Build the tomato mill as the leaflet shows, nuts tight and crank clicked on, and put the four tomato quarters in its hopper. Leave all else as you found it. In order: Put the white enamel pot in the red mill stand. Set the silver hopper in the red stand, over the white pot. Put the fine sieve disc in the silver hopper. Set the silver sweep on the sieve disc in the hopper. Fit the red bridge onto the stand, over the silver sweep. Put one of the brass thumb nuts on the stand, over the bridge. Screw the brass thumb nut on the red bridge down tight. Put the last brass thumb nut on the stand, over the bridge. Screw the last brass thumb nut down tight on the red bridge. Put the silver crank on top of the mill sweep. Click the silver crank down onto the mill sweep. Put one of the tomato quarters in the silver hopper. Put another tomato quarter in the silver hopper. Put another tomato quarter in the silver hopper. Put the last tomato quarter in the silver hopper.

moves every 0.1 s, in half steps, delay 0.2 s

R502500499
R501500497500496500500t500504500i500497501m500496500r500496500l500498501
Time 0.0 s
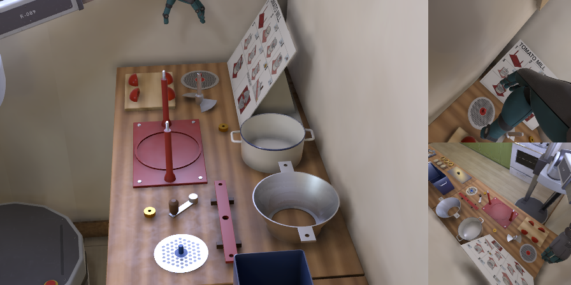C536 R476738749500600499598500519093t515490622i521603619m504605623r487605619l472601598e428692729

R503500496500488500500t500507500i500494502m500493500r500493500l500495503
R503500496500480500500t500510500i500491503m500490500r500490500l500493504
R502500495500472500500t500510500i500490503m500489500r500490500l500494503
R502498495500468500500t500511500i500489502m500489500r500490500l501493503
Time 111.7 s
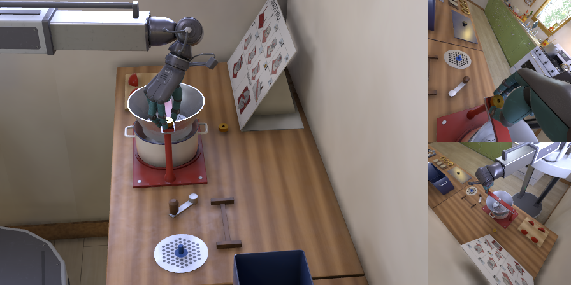C536 R470741605500600500433500426024t516528622i524565623m506568623r492528565l483530556e460690630

R501500502500404500500t500492500i499508500m500506500r500500503l500500505
R500498500500392500500m500504499r499502506l500499507
R500498500500388500500t499498500i500504500r499502506l499501509
R500500500499388498500i500500501r499501505
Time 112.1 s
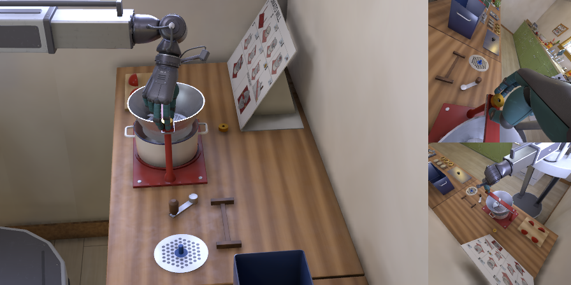C536 R470741605500600501481501402035t516523622i524572623m506573623r492528568l483530559e450691633

R500500500499388498500i500499500r500500505l500501504
R500498500499388498500i500499500r500501503
R500498500500388496500m500500501r500501503l500501502
R499498498500388496500l500501502
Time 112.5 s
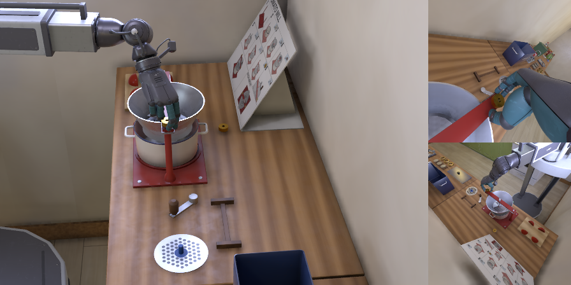C536 R470741606498600501560502420036t515522622i524573623m506573622r492530575l482531566e429691629

R501498497501390497500l500501504
R501498497501390497500
R503498496501388497500
R503498496501388497500
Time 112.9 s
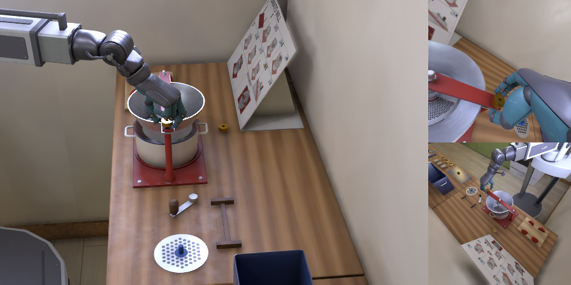C536 R470741606498600500600502491036t515522622i524573623m506573623r491531578l482532569e418691613

R504498498501390497500
R504500498501406497500t500503500i500497500m500496499
R504500498502434499500t500506500i500493500m500492499
R502500499500474500500t500509501i500490500m500495500
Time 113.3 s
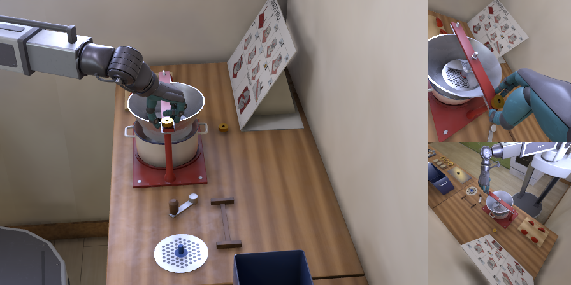C536 R470741605500600499575501567036t515522622i524573623m506573623r491531578l482532570e427691595

R502500499500518500500t500509500i500495500m500496500
R500500500500558500500t500499500i500497500m501500500
R500502500500590500500t502510496i499494499m500493498r500500498l500500499
R503502501500604500500t504522491i498487497m500487495r500499496l501500497
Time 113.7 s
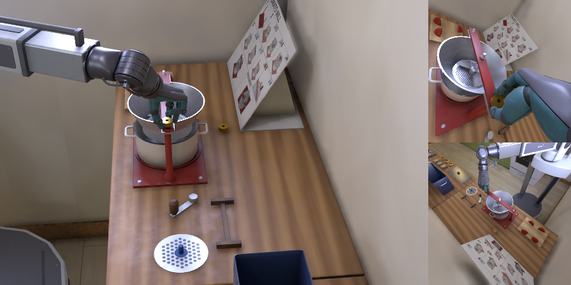C536 R470741605500600500570500571023t514528623i524566623m506568623r491531578l482532570e431691591

R503500501500610500500t504530486i497483495m499483493l502499496
R501500502499610498500r500499496l502499496
R501500502497610499500t503530487i497482495m499482493r500499496l501499496
R503500501497610499500r500499496l501499496
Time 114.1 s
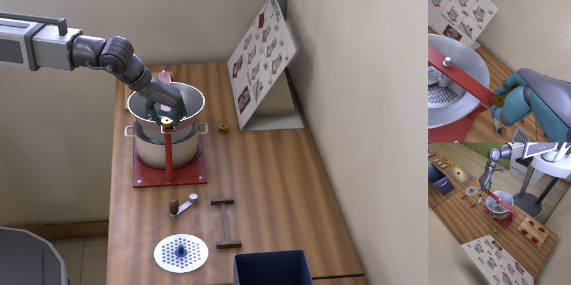C536 R470741606499600501600501500020t515530621i524564623m506567623r492530575l483531566e420691605

R502500499497610499500r500499496l501499496
R502500499498610501500r500499496l501500497
R502500499498610501500r500499496
R502500499498610501500r500499496l500500498
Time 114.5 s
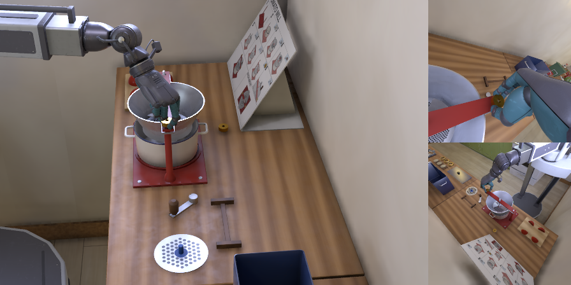C536 R470741606500600501568501426020t515531621i525564623m506567623r492529571l484530561e422691624

R502500499501610502500
R500500500501610502500t501516495i498491498m500491497r500500499
R500500500499610503500t500501500i500501500m500501500r500501502l500500501
R500500500501598502500t500499500
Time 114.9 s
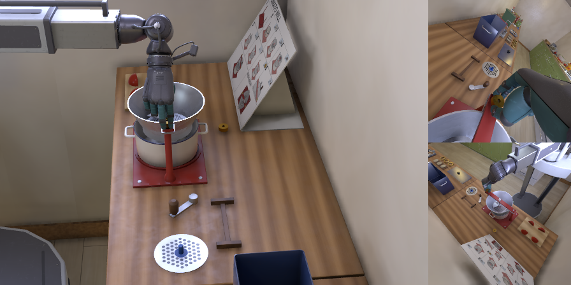C536 R470741605501600501490501401020t515530621i525563623m506567623r492528568l484530558e441691634

R500500500501574502500m500501500r500500501
R500500500501530502500i499500500
R500500500501476502500t500499500i499500500m500501500
R500500500500432500500t500495500i499504500m500505500l500500501
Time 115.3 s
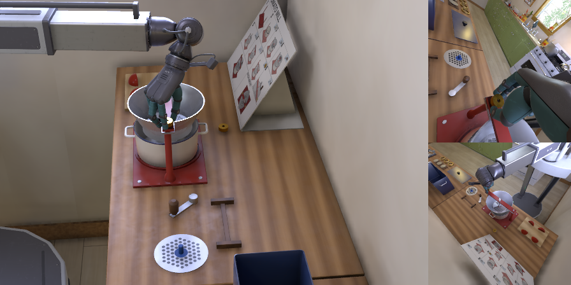C536 R470741605500600500433500426024t515528622i525566623m506569623r492529570l483530559e460691630

R501500502500404500500t500492499i499509499m500508499r500501503l500501505
R501500502500392500500t500494500m500505500
R500498500499388498500t500498500i500504500m500501500r500501503l499502508
R500498500499388498500i500499500m500498500r499501503
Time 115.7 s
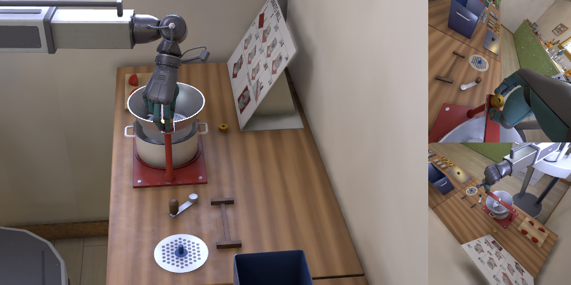C536 R470741606499600501480501402036t515523621i524572623m506575623r492529571l483530562e450691633

R498498501499388498500r499501503l499501505
R500498500498388496500i500499500r499501503
R499498498498388496500m500499500r500501502l500501502
R499500498501388497500l500501502
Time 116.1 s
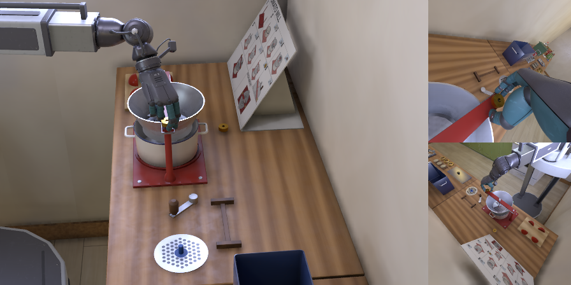C536 R470741606498600501560502420037t515522622i524573623m506574623r491530576l482531568e429691629

R501498497501388497500
R503498496500390496500
R503498496500390496500
R501498497501388497500
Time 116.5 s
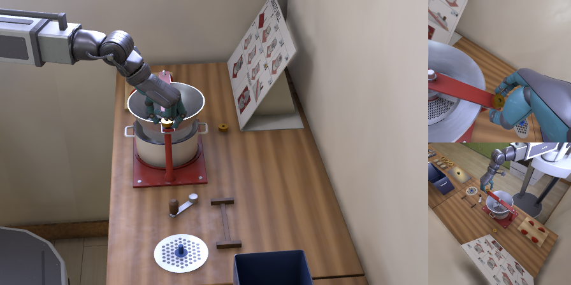C536 R470741606498600500600502491036t515522622i524573623m506573623r491531578l482532570e419691613

R503498496502388499500
R504498498502406499500t500503500i500497500m500496500
R504500498502434499500t500506500i500493500m500493500
R502500499500462500500t500509500i500490500m500490500
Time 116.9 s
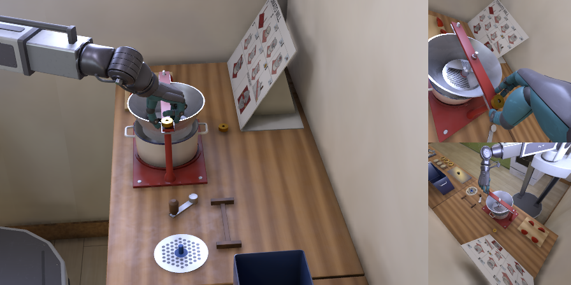C536 R470741605499600500574501567036t515522622i524573623m506573623r491531578l481532570e427691595

R502500499500484500500t500506500i500495500m500495500
Rt500500501i500495500m500500499
Rt501510497i499494499m500493497r500500498l501500499
Rt503523491i498488497m500487495r500499496l501499496
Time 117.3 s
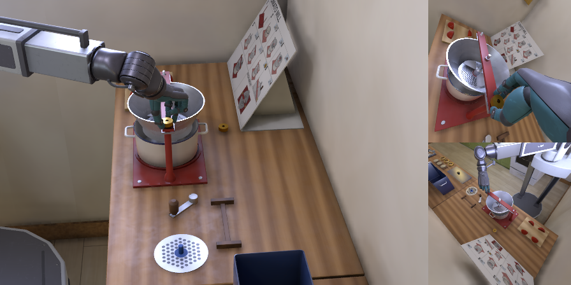C536 R470741605500600500556500583024t515527622i524566623m506567624r491531578l481532570e434691590

R502502499500512500500l502499496
R502500499500532500500t502523491i498488497m499486495r500499496l502500496
R502500499500558500500r500499496l502500496
R503500501500582500500r500499496l501499496
R501500502500596500500r500499496l501499496
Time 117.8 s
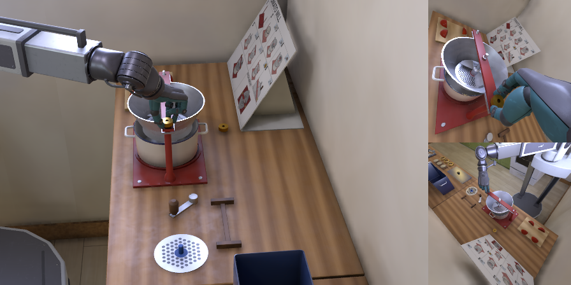C536 R470741605500600500565500576020t515530622i524564623m507566623r492530574l483531566e432691591

R501502502500598500500t502525489i498486496m500484494r500499496l500499496
R500502500497598499500t501513496i499493499m500492498r500500499l500500499
R500500500498600501500t501500500i500501500m499500500r500501502l500501502
R503500501500588500500t500499500m499500500
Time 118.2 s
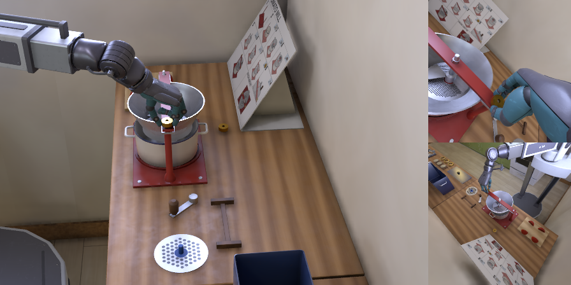C536 R470741605499600501598501518020t515530622i524564623m506566623r492529570l484530560e420691604

R503500501497568499500t501499500i499500500m500500499
R500500500497530499500t501499500i499501500m500500499l500500501
R500502500500482500500
R500502500501446502500t501496500i500505500m500504500l500500501
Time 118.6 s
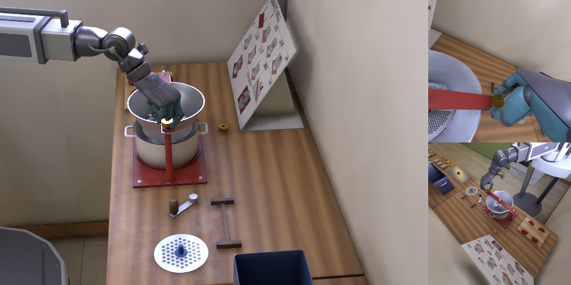C536 R470741605500600500589500455024t514527622i524566623m506568624r492530572l483531562e419691619

R502500499498424501500t500494500i500509499m500507500r500500502l500500502
R502500499500414500500t500496500r500501503l499501504
R502500499500410500500t500498500i500503499m500502500l499501504
R502500499500408500500i500499500r499501504l499501506
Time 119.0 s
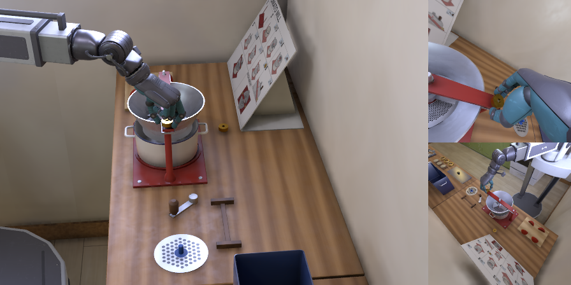C536 R470741605500600499599500486032t515524622i524571624m506572623r492530573l483531563e418691612

R502500499503410501500
R502500499503422501500t500505500m500497500l500500504
R504500498502446499500t500508500i500496500m500493500
R503500501502470499500t500510500i500493500m500491500
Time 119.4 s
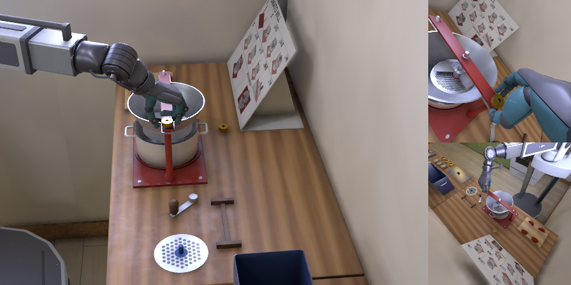C536 R470741605499600499586501551037t515522622i524574623m506574623r491531577l482532569e424691597

Rt500504500i500493500m500495500
R503498501501496502500t500499500i500494500m500494500
R502500499t500502499m500498499
Rt501514495i499494498m500493497r500499497l501500499
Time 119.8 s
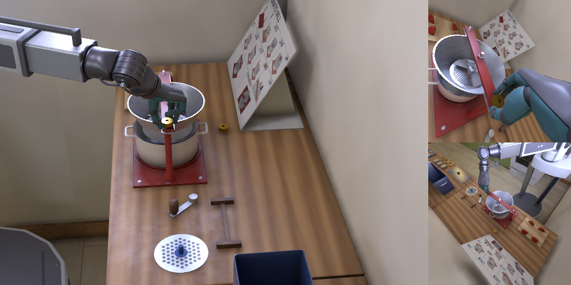C536 R470741605500600500570500571024t515528623i524567623m506567623r491532579l482532570e430691592

R500500500500508500500t502527490i498489497m500488495r501499496l501499497
R503500501500524500500t503529488i498487496m500485494l502499496
R503500501500550500500t502522491i498490497m500488495r500499496l502500496
R503500501500582500500t503523491m499487495r500499496l502500496
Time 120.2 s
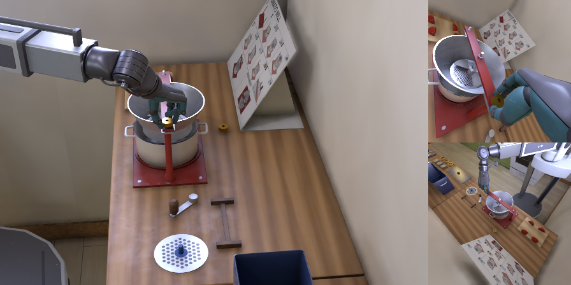C536 R470741605500600500571500570021t515529622i524565623m506566623r491531577l482531569e430691592

R503498501500588500500t502522492i498491498m499488495r500499496l501499496
R503498501499568498500t502523491i498490498m499487495r500499496l501499496
R503498501499552498500t503526489i498488497m500485494r500499496l501499496
R503500501500548500500t503522492i499491498m500488495r500499496
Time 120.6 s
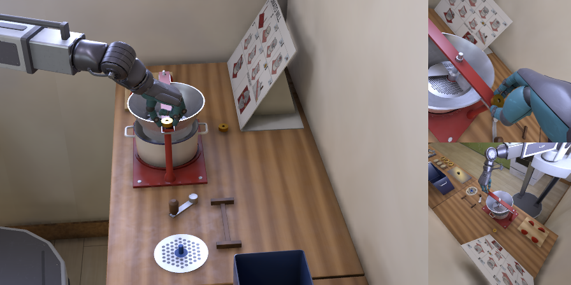C536 R470741605499600500597501526020t515530622i524565623m506566623r492530573l484531563e421691602

R502500499500546500500r500499496l500500498
R502498499500544500500r500499496
R502500499500546500500m499487495r500500496l500501499
R503500501500546500500t504523491i498490498m499486495r500500496l500501499
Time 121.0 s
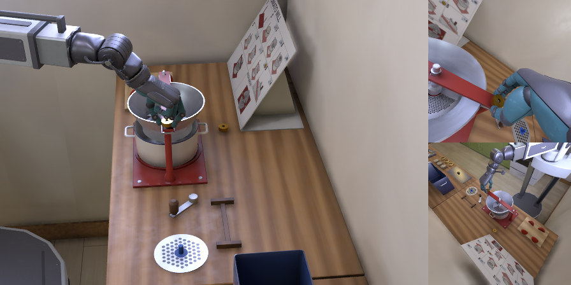C536 R470741605500600500599500488020t514530622i524564623m507566623r492529569l484530559e418691611

R502500499498546501500t505526489i498489497m499485494l500501499
R502500499498546501500t507529487i498488496m498483492r500500497
R502500499500546500500t508530486i497487496m498482492
R502500499500546500500i497488496r500501498
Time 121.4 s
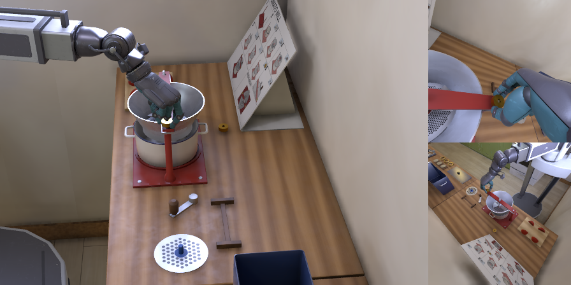C536 R470741606500600500589500455020t513530622i524563623m507567623r492528565l483531557e419691619

R501498497500546500500
R499498498500546500500
R499500498501540502500
R499498498501528502500t511530487m500481492
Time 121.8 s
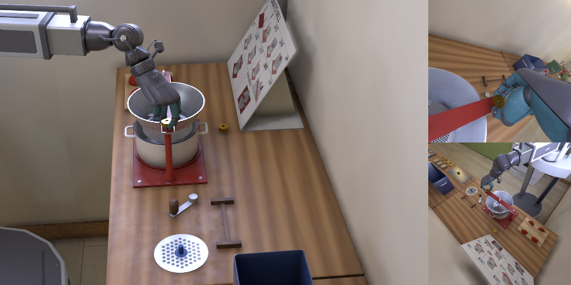C536 R470741606500600500569500428020t512530622i524563622m506567623r492529564l483531556e424691626

R499498498500520500500
R499498498500518500500t514529486
R499498498501516502500
R499500498501516502500t515530486m498480491
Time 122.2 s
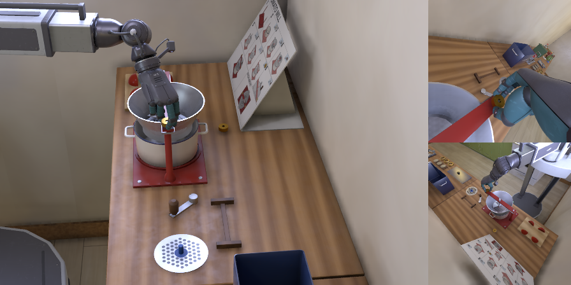C536 R470741606500600500551500414019t509531621i525563622m507567623r492529564l483531556e428691629

R499500498500516500500
R499498498500516500500
R499498498501518502500
R500500500500498500500t515530486i496487496m500481492
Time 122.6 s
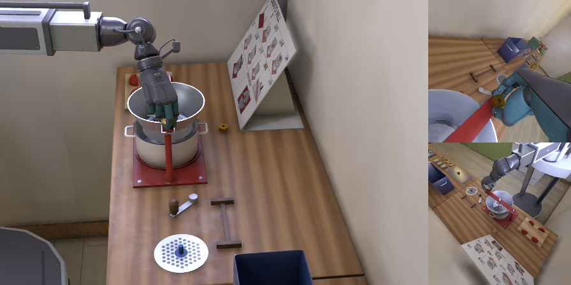C536 R470741606500600500541499409019t510531621i525563622m505567623r492529564l483531556e430691631

hold
hold
hold
hold
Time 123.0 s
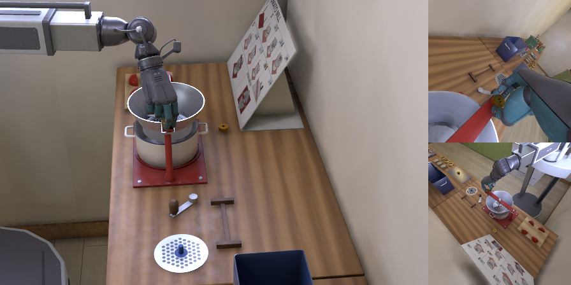C536 R470741606501600499540499408019t512531621i525563622m505566623r492529564l483531556e431691631

Rt513526488i497488496m500484493
Rt506511497i499495499m500493498
Rt499500500i500501500m500501500r500500499
Rt500499500r500500499
Ri499501500r499500500
R502500499500502500500t501500500i499501500m500500499r499500500
Rt501498500i500502500m500502500r500500499
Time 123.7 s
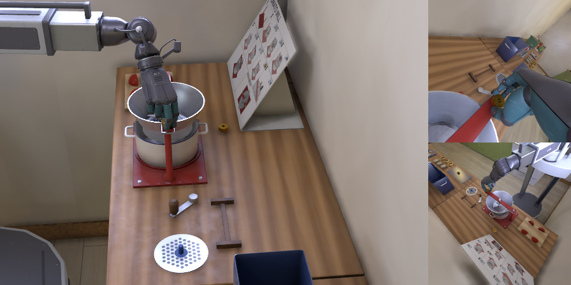C536 R470741606501600499540499408023t512529622i525565623m505568623r492529564l483531556e431691631

Rt501494500i500506500m500506500r500500503l500500502
Rt502491499i499509500m501506500r500501505l500500505
Rt502494500i499507500m501503500r499501506l500501510
R500498500t502498500i499502500m501500500l500500506
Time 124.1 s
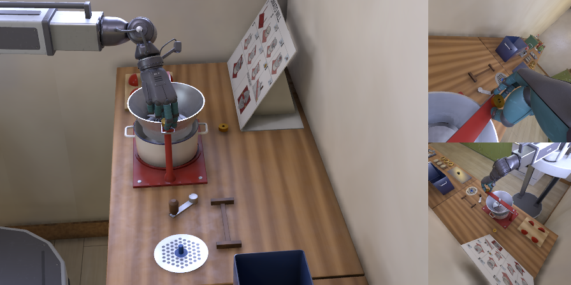C536 R470741606501600499539499408028t513526622i525568623m505571623r492529565l483531557e431691631

R500482500r500501503l500500506
R503468501t500501500i500498500r500501503l500500505
R513466512t500501500r500501503
R526474525r499501503
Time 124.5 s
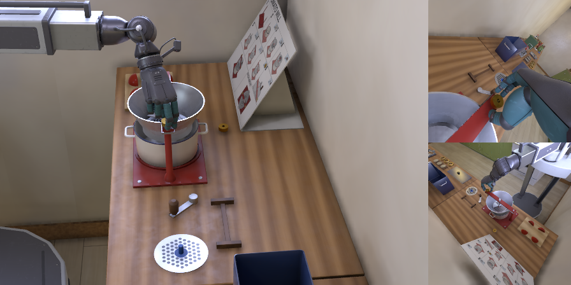C536 R470740606501600499539499408038t515521622i524574623m506574623r492530572l482531564e431690631

R545480544r500500502l500501502
R560486564r500500502l500501502
R566496576
R565504579l500501502
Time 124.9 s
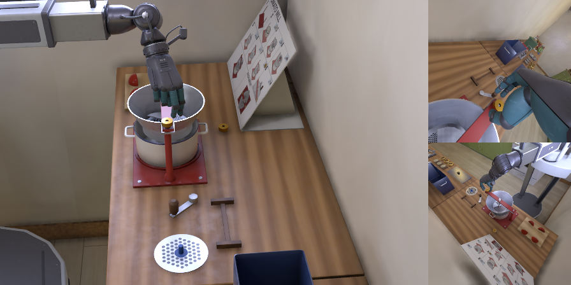C536 R476733611501600499539499408036t515522622i524573623m506573623r491531577l482531569e436685636

R561514581
R557522581
R552528581
R548536581
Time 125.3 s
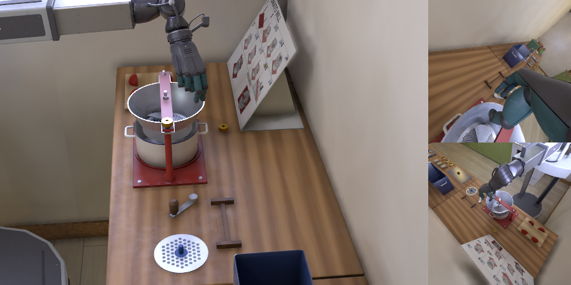C536 R490734629500600499539499408036t515522622i524573623m506573623r492531578l482532570e451685651

R544548577503498501500
R539556572503496501500
R533566569502494499500
R526574563
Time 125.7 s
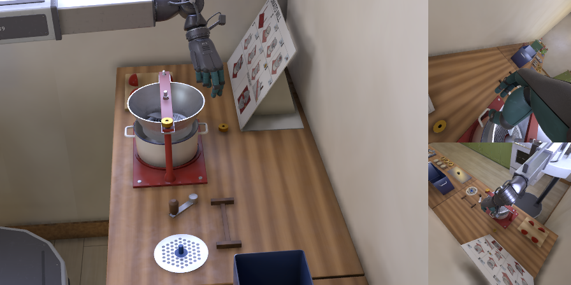C536 R500742647500600499539499408036t515522622i524573623m506573623r492531578l481532571e462692666

R520582553500496500500
R515588542501496502500
R508590529503496501500
R506586520502496499500
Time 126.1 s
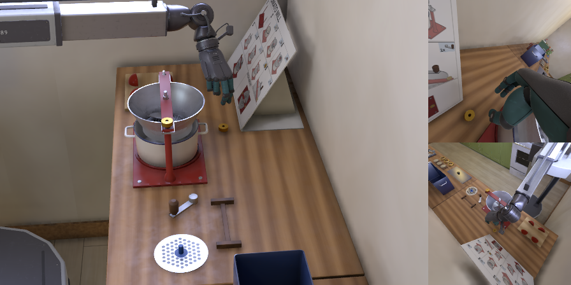C536 R506759661500600499542499409036t515522622i524573623m506573623r492531578l481532571e467706678

R504566512
R500544504
R500522500
hold
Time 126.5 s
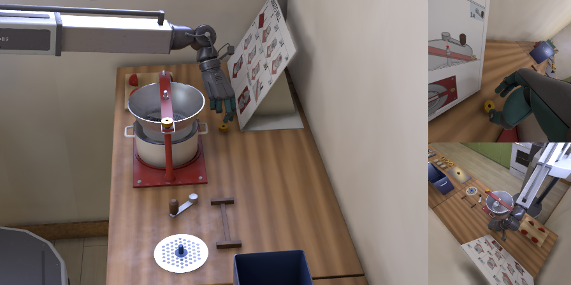C536 R508777666500600500545500410036t515522622i524573623m506573623r492531578l481532571e468722682

hold
hold
hold
hold
R499498498
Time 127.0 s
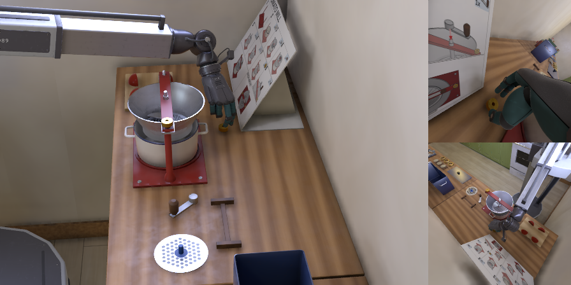C536 R508780666500600500545500410036t515522622i524573623m506573623r492531578l481532571e468724682

hold
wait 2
R503514496499500503500
R503528496t500501500m501498499
R502532499t500504500i500497500m501494499
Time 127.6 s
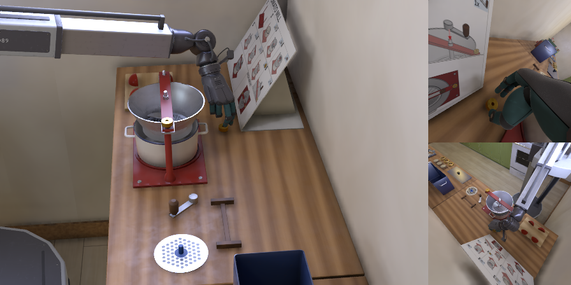C536 R507779666500600500545500410036t515522622i524573623m506573623r492531578l481532571e468724682

R502528499m500495500
R502516499t500504500i500497500m500496500
R499504498t500504500i500497500m500496500
Ri500497500m500495500
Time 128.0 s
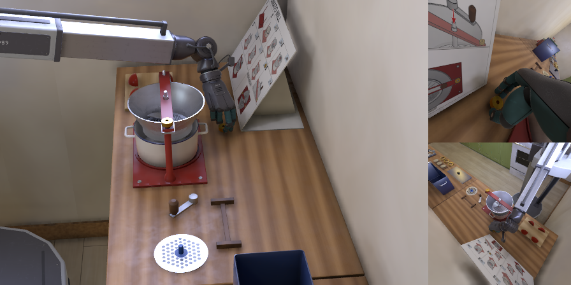C536 R508786666499600500545500410030t515525622i524571623m507569622r492531578l481532571e469729682

Rt500504500i500497500
R502500499t500499500i500497500m500501500
Ri500497501
Ri500497501
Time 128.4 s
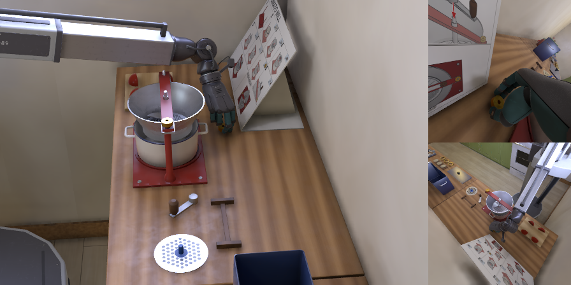C536 R507786666499600500545500410025t515527622i524567623m506566623r492531578l481532571e469730682

Ri500495500
Ri500494499
Ri500494499
Rt500504499i499499499m500498499l501500500
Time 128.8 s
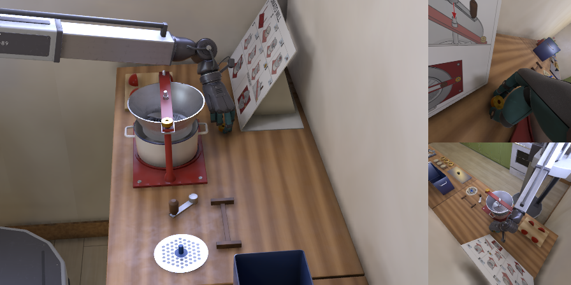C536 R508786666499600500545500410025t515526622i524564623m507568623r492531578l481532571e469730682

Rt501509498i499499500m500496499r500499496l501500497
Rl502499496
Ri500497499r500499496
Rt501507498i500496499m499497499r500499496l501499496
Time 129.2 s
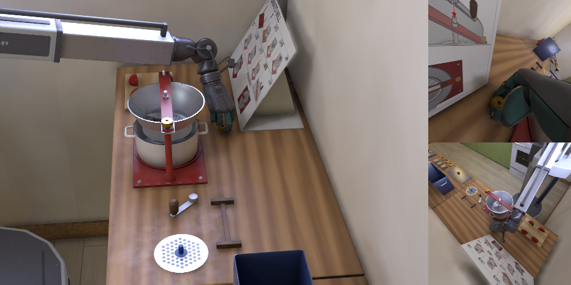C536 R508786666499600500545500410022t515526622i524561623m507566622r492531577l482532570e469730682

Rt501509498i499494499m499496499r500499496l501499496
Rr500499496l501500496
R500496500r500499496l501500496
R500476500r500499496l501500496
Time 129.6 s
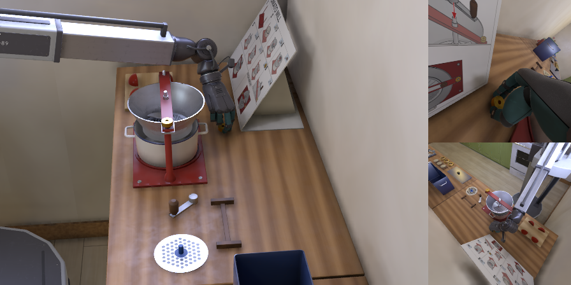C536 R508786666499600500545500410021t515528622i524561623m506566623r492530573l483531564e469730682

R500454500500496500500i499496499r500499496l501500497
R498446501500486500500r500499496l501500497
R496448505500474500500t501510497m500496498r500500496
R495454507500466500500t501512497i499495499m500495498
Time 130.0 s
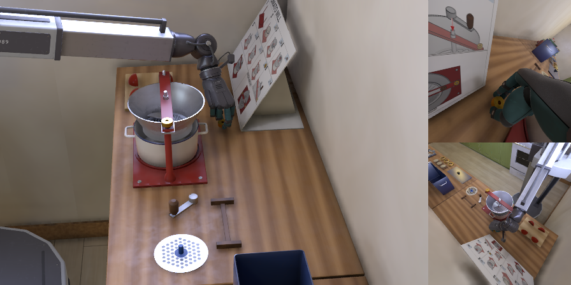C536 R508781666499600500546500411021t515527622i523561623m506565623r492529568l483530559e469725682

R495460507500464500500t501513496i499494499r500500497
R493464508500462500500m500494498r500501497
R491468509500462500500t501513496
R490468507500462500500
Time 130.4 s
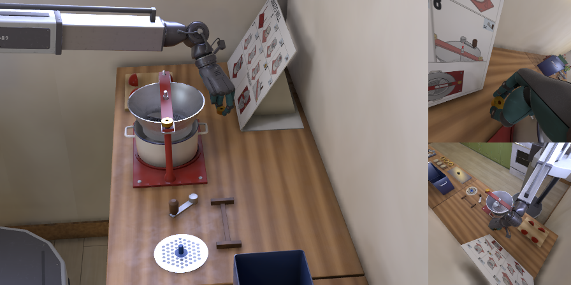C536 R506771667499600499565500424020t515528622i523561623m506565622r492528565l483531557e463716680

R490466507503462501500
R490466507503464501500
R488468508502464499500
R487468509500462500500
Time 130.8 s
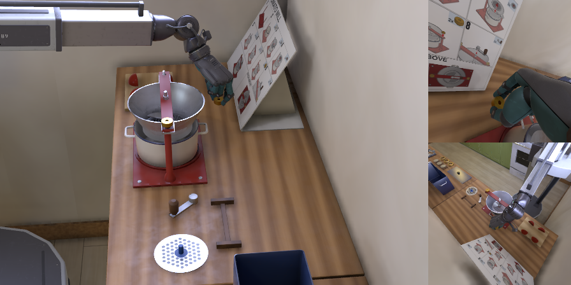C536 R504764670498600499584501446020t514528622i523561622m506565622r493529564l483531557e456710675

R487468509500462500500
R487470509503462501500
R485470510503462501500
R484470508500462500500
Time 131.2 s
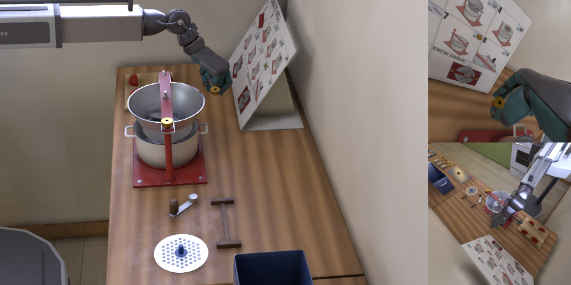C536 R501756672499600499596501473020t514528622i523561622m506565622r493529564l483531557e450703670

R481472507500462500500
R481472507503462501500
R481472507503462501500
R480472506500462500500
